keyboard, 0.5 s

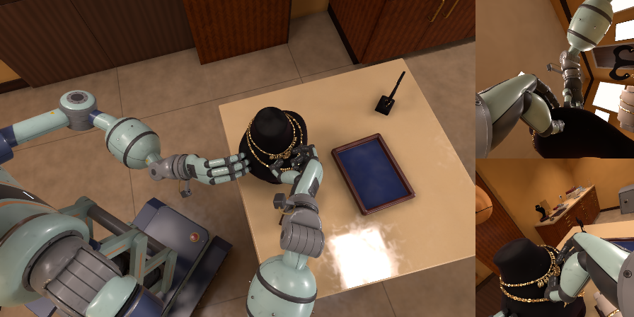R 53 702 297, -50 50 71, 82 -1 57, 15, tips 17 26 107, 17 68 108, 6 43 74, -10 40 66. L -45 716 280, 97 3 26, -18 79 58, 27, tips 15 -26 124, 21 -66 125, 3 -71 126, -13 -65 122. Camera 1833, -7 92 38, 100 8 0

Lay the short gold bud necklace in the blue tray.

R> d4 f5 z8 thumb -1 -2 0 index 0 1 0 L> x15 middle 1 1 -1
